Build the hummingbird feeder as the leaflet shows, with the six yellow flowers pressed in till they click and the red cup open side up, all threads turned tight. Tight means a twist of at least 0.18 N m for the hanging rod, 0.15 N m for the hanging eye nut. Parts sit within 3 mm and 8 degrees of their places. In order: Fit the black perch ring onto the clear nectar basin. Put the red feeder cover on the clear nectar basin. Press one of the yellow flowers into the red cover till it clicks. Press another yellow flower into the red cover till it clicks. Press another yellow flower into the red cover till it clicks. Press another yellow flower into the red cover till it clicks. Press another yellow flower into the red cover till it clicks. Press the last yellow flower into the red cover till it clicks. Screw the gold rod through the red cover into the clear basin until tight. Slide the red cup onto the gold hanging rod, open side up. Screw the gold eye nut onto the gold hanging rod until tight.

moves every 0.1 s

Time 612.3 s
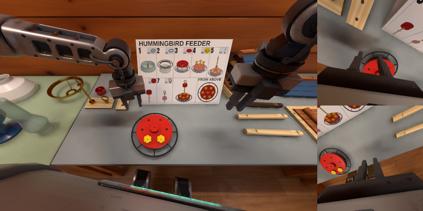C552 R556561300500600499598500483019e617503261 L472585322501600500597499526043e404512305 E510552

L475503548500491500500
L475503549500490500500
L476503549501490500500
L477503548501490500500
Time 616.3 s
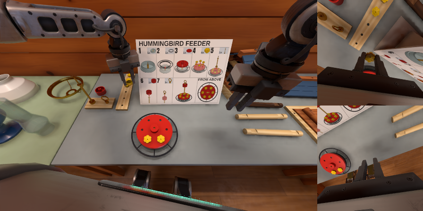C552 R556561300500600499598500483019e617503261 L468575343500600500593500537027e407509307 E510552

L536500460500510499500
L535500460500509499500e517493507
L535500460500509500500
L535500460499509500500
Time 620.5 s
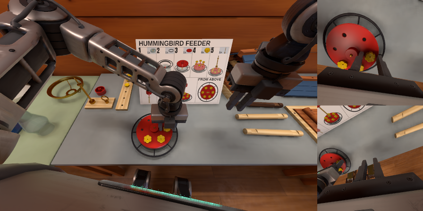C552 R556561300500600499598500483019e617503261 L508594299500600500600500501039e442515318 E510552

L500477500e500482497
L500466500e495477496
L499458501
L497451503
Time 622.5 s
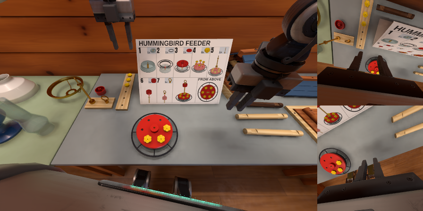C552 R557561300500600499598500483019e617503261 L466541356500600499600500502043e414500307 E510552

L472527538
L476531532
L481534526
L485537521
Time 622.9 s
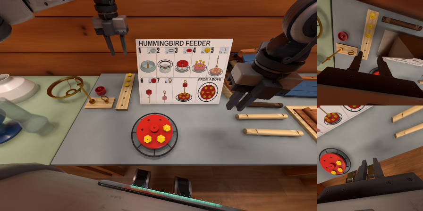C552 R556561300500600499598500483019e617503261 L456555369500600499600500502043e415507310 E510552

L488540517
L491542513
L494543509
L496544506
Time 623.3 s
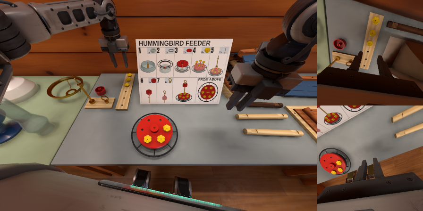C552 R556561300500600499598500483019e617503261 L452571374500600500600500501043e415515312 E510552

L497545503
L498545501
L499542500e502515501
L500534500
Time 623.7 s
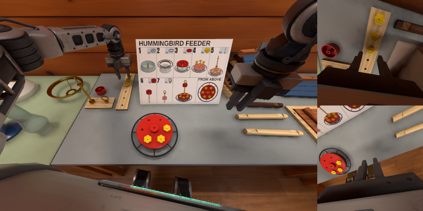C552 R556561300500600499598500483019e617503261 L451592374500600500600500502043e416523313 E510552

L501524500
L501513500
hold
hold
hold
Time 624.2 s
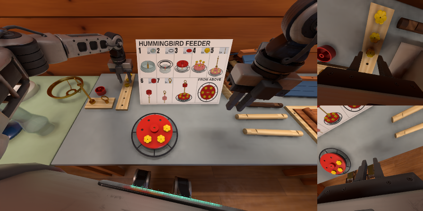C552 R556561300500600499598500483019e617503261 L452597374500600500600500502043e417526313 E510552

hold
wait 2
L500507500
L501514501500501500500
L501516501
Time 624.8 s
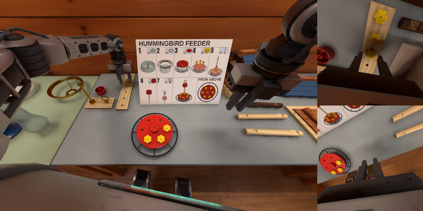C552 R556561300500600499598500483019e617503261 L452600375500600500600500501043e418528313 E510552

L500513500
L500508500
L500503500
hold
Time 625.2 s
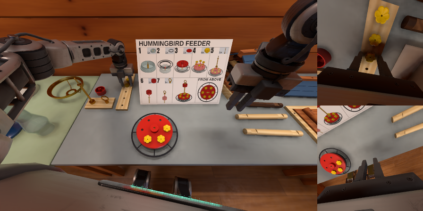C552 R556561300500600499598500483019e617503261 L452603375500600500600500501043e418530314 E510552

L500500500500500500460
L500500500500500500460
L500500500500500500464
hold
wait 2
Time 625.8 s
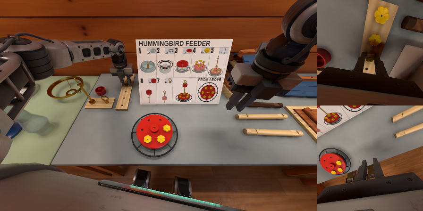C552 R556561300500600499598500483019e617503261 L452603375500600500600500501027e418530314 E510552

L500488500
L500476500
L501465499
L501459498
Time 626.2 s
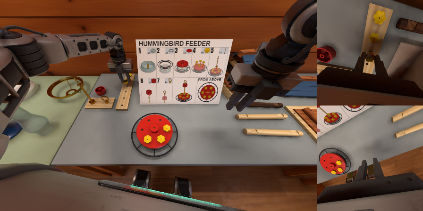C552 R556561300500600499598500483019e617503261 L452594374500600500600500501027e417525313 E510552

L502452495
L504448490
L507448483
L510452476499501500500
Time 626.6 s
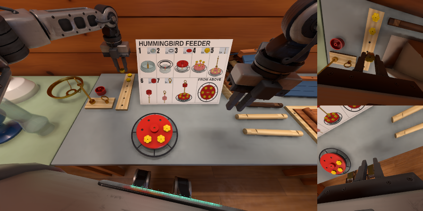C552 R556561300500600499598500483019e617503261 L454573370500600500600500501027e413516311 E510552

L513459468499505500500e488478490
L516466461500510500500
L518474455500512500500
L520482452499512500500
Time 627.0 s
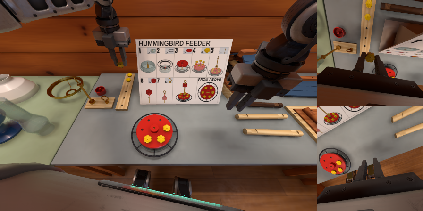C552 R556561300500600499598500483019e617503261 L460558354500600501599500489027e407508306 E510552

L521490450499512500500
L521496448499512500500
L521499448499511500500e496495496
L522502448499511500500e499494498
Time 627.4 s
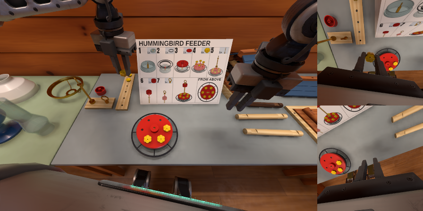C552 R556561300500600499598500483019e617503261 L469555333499600501596501472027e403506303 E510552

L522507448499511499500e504496501
L521512450499512499500e507500504
L519519455499512499500e509501506
L517526462499511500500
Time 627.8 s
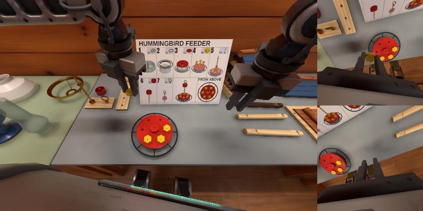C552 R556561300500600499598500483019e617503261 L477559312500600501590501456027e406505304 E510552

L513529470499507500500
L509530478
L506532484
L505534488
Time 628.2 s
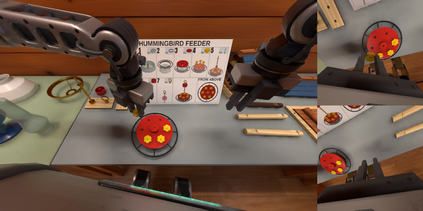C552 R556561300500600499598500483019e617503261 L481572301499600500587500451027e410509308 E510552

L503535492
L502535495
L501530497
L501523499e504511503
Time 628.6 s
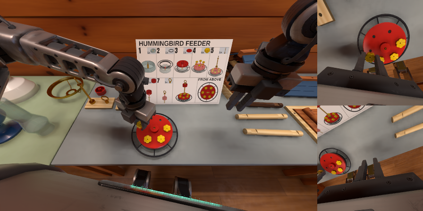C552 R556561300500600499598500483019e617503261 L483587299500600500587500451027e413517311 E510552

L500513500e502504501
hold
hold
hold
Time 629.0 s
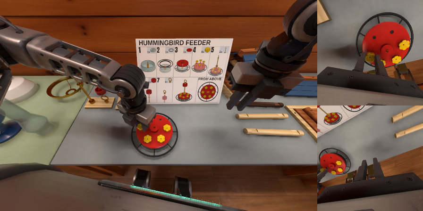C552 R557561300500600499598500483019e617503261 L482590299500600500587500451027e414518311 E510552

hold
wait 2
L501505501
L501510501
L501512500
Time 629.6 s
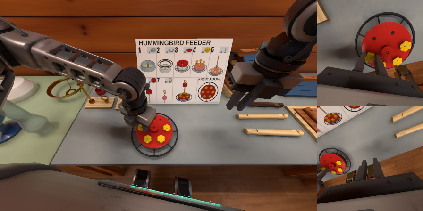C552 R556561300500600499598500483019e617503261 L483592299500600500587500451027e414519312 E510552

L500511500
L500511500
L500510500
L500510500
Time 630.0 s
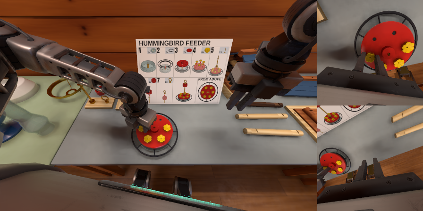C552 R556561300500600499598500483019e617503261 L483595299500600500587500451027e415521312 E510552

hold
L500505500
L500500500
hold
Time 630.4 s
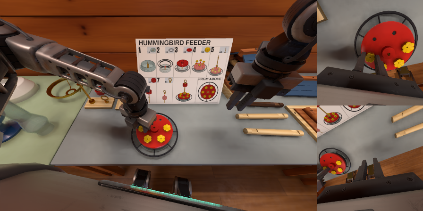C552 R556561300500600499598500483019e617503261 L483594299500600500587500451027e415520312 E510552

L500499500
hold
hold
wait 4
L500499500500500500512
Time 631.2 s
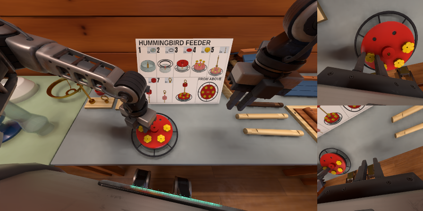C552 R556561300500600499598500483019e617503261 L483594299499600500587500451027e415521312 E510552

hold
hold
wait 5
L500501500
hold
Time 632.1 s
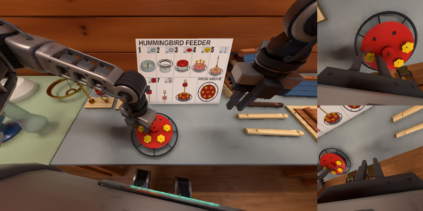C552 R556561300500600499598500483019e617503261 L483594299499600500587500451039e415520312 E510552

hold
hold
L500490500
L500478500500500499500
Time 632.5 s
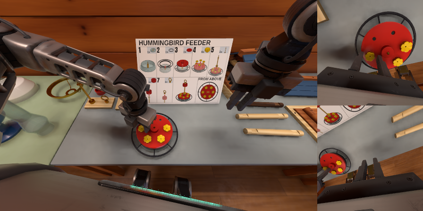C552 R556561300500600499598500483019e617503261 L483591299500600500587500451039e414520312 E510552

L499467501
L499460503
L497454508e492474492
L495451515500500500504e490472489
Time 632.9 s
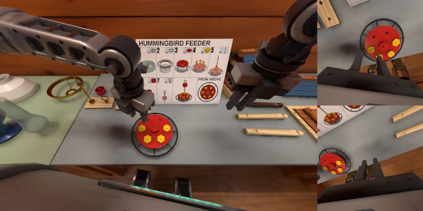C552 R556561300500600499598500483019e617504261 L482574301500600500587500451039e411512309 E510552

L492454523501498500500e487479488
L489460531502495500500e486486488
L486468540503492500500
L484477546504490499500
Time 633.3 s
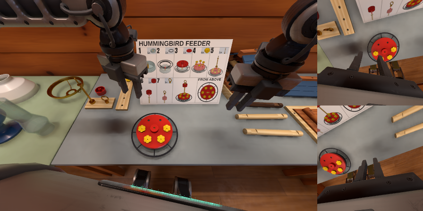C552 R556561300500600499598500483019e617503261 L477558316501600503591500458043e405505304 E510552

L482486549504490499500
L481492551504490499500
L482497551504490500500
L482500552504491500500
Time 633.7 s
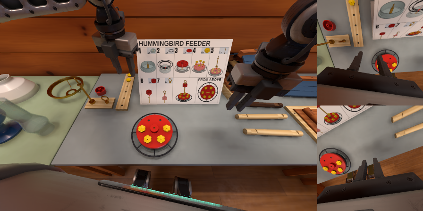C552 R556561300500600499598500483019e617503261 L469555338502600509596501472043e403506303 E510552

L482501552504491499500e504501503
L481502552505491499500
L482504552505490499500
L482508551505490499500
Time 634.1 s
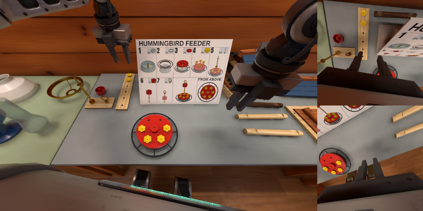C552 R556561300500600499598500483019e617503261 L461556360502599514599500486043e405507305 E510552

L483515550505489499500
L484523547505489500500
L486532541504492500500
L489540534503495500500
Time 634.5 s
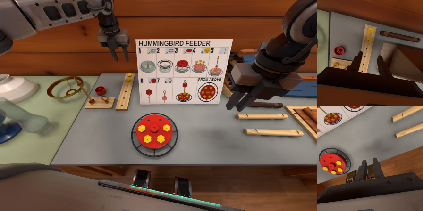C552 R556561300500600499598500483019e617503261 L454566378500598520600500500043e410512309 E510552

L492547526
L495550519
L498551511
L500548506e507519504
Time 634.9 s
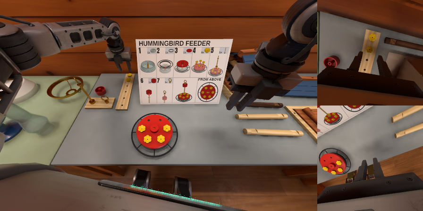C552 R556561300500600499598500483019e617503261 L452587385500598520600500501043e415522312 E510552

L500538503
L500525503
L500513501
hold
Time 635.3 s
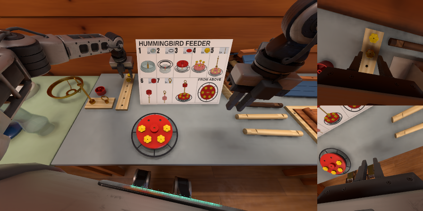C552 R556561300500600499598500483019e617503261 L452597386500598521600500501043e418527313 E510552

hold
hold
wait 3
L500507502
L501514503500500499500
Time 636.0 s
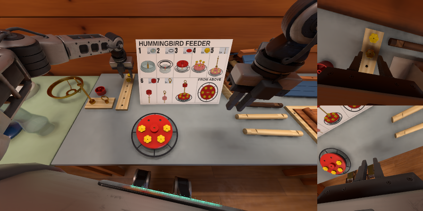C552 R556561300500600499598500483019e617503261 L452597387500598521600500501043e418528314 E510552

L501516503
L501512503
L500507502
hold
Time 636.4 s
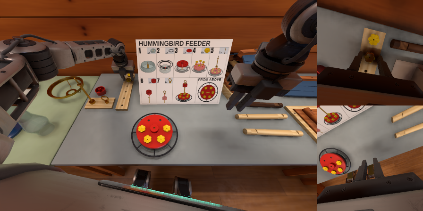C552 R556561300500600499598500483019e617503261 L452603388501598521600499501043e420531314 E510552

hold
L500500499500500500460
L500500500500499500460
L500500500500499500468
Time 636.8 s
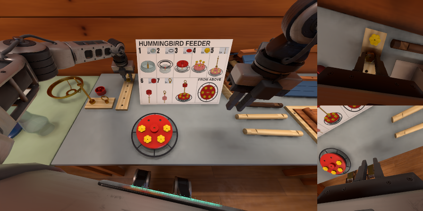C552 R556561300500600499598500483019e617503261 L452603388501598521600499501027e420531314 E510552

hold
hold
hold
L499488500
L499476500
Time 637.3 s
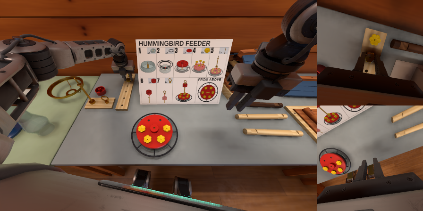C552 R556561300500600499598500483019e617503261 L452601387500598521600499502027e419530314 E510552

L500465500
L501460500
L500452500
L501447498
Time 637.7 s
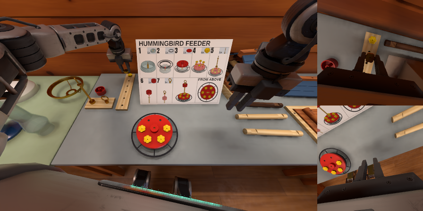C552 R556561300500600499598500483019e617503261 L452584388500598521600499501027e417522313 E510552

L502445496
L505447493
L508448487
L511450482500501500500e497473494
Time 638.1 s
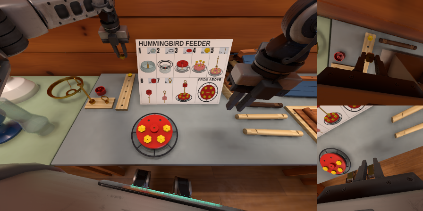C552 R556561300500600499598500483019e617503261 L454561384501598521600499502027e416512311 E510552

L515455475500503500500
L519460469499505500500
L523467464499508500500
L526474460499510500500
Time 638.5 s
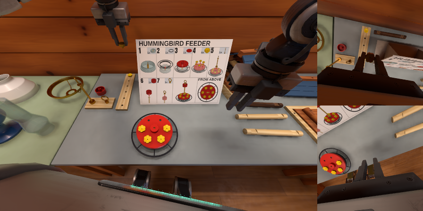C552 R556561300500600499598500483019e617503261 L462543372502598521600499494027e413503308 E510552

L528481457500511500500
L529487455500511500500
L530493454500511500500
L531498454499510500500
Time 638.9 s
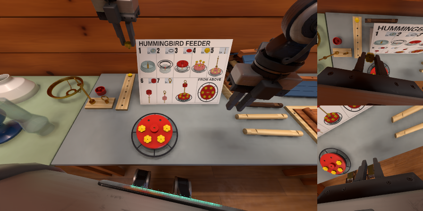C552 R556561300500600499598500483019e617503261 L474537353505598521598500478027e411499305 E510552

L531503454499510500500
L530507454499510500500e506494501
L529512455500511500500e508495502
L528518456499511500500e510498504
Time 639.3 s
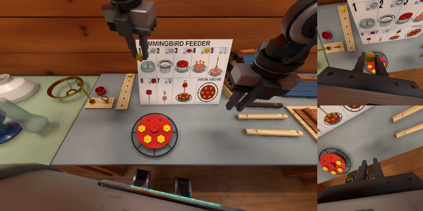C552 R556561300500600499598500483019e617503261 L487540333507598520593500464027e413497306 E510552

L526524461499511499500
L522527467499510499500
L517528474500506500500
L513529480500502500500
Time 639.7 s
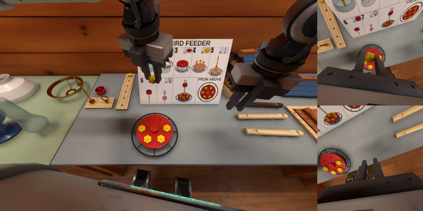C552 R556561300500600499598500483019e617503261 L496551318510598518588500452027e418499309 E510552

L511530484
L509532487
L507534489
L505534492e509512507
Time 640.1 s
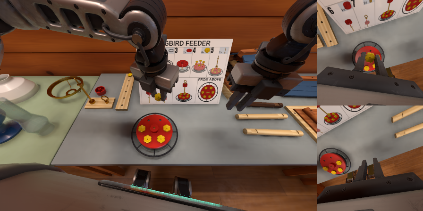C552 R556561300500600499598500483019e617503261 L500564312510598518587500451027e423504312 E510552

L504534494e509512506
L502535496
L501536498
L501535499
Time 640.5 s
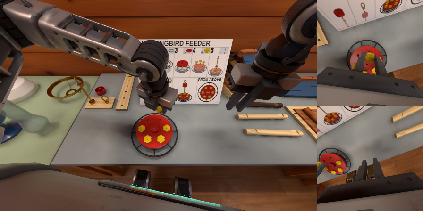C552 R556561300500600499598500483019e617503261 L501580311510598518587500451027e426510315 E510552

L501530499
L500523500
L500512500
L500504500
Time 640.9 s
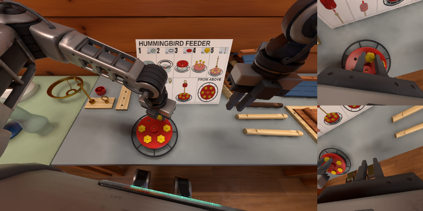C552 R556561300500600499598500483019e617503261 L501590310511598518587500451027e428516316 E510552

hold
hold
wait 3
L500504501
L500509501
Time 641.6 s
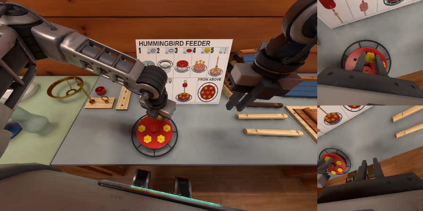C552 R556561300500600499598500483019e617503261 L501591311511598518587500451027e428517316 E510552

L500512500
L500512500
L500511501
L501510501
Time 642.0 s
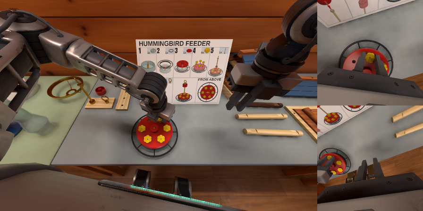C552 R557561300500600499598500483019e617503261 L502595311511598518587500451027e429519317 E510552

L500509501
L500508501
L500504500
L500500500
